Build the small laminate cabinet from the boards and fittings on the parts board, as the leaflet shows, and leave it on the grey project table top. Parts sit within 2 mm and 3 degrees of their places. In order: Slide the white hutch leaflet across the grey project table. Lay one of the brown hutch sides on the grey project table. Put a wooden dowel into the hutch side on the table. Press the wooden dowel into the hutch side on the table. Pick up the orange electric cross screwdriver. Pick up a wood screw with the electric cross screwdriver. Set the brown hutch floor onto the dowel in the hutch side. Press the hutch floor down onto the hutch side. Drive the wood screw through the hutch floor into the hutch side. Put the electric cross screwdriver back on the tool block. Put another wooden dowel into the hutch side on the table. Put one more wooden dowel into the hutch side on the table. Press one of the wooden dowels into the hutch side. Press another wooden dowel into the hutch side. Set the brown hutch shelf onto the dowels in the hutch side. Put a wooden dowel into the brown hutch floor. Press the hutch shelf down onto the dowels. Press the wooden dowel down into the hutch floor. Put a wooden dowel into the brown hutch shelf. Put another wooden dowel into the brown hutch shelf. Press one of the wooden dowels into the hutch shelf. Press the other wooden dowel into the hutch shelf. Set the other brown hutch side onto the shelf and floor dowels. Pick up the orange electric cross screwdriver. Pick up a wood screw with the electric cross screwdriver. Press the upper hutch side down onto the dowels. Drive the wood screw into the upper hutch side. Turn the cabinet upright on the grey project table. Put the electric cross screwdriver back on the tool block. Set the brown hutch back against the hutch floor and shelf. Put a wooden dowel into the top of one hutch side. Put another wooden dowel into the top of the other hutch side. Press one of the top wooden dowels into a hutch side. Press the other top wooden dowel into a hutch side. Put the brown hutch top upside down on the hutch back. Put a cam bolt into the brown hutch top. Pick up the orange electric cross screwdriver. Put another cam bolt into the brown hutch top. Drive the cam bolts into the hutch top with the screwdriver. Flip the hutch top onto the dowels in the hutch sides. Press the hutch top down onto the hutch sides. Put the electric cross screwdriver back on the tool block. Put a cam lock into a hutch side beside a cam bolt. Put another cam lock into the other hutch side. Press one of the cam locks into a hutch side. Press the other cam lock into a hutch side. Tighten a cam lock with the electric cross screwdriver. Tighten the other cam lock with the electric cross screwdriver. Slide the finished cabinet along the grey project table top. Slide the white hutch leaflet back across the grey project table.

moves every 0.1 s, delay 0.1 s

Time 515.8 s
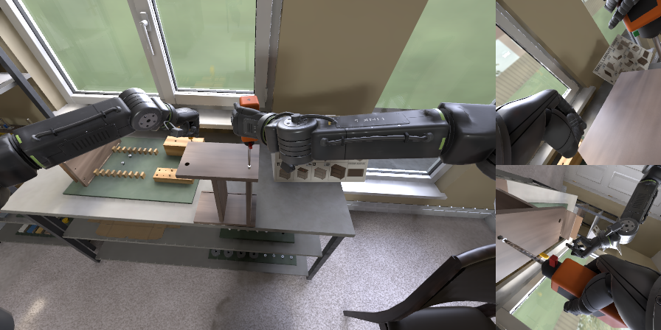C547 R503578362508534594400505507028t512516606i520566609m504548600r490547598l472570593e591541298 L463600375510598517452520415000t518463568i515461604m505463562r492466556l481468551e396560293 E504547

R502508500
R502508500
hold
R502508500
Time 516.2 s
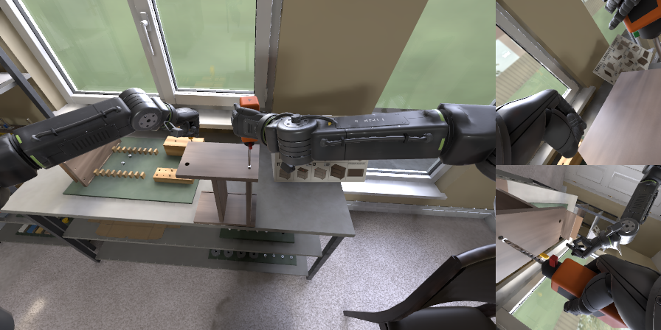C547 R503578362508534594400505507028t512516606i520566609m504548600r490547598l472570593e591542298 L463600375510598517452520415000t518463568i515461604m505463562r492466556l481468551e396560293 E504547

R502508500
R502509500
hold
hold
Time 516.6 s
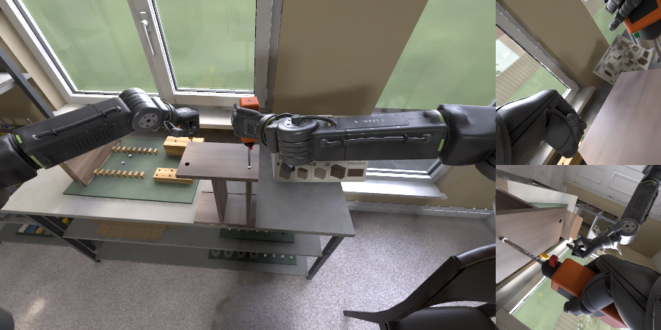C547 R503578362508534594400504506028t511516606i520566609m504548600r490547598l472570593e591542298 L463600375510598517452520415000t518463568i515461604m505463562r492466556l481468551e396560293 E504547

R502509500
hold
R502509499
hold
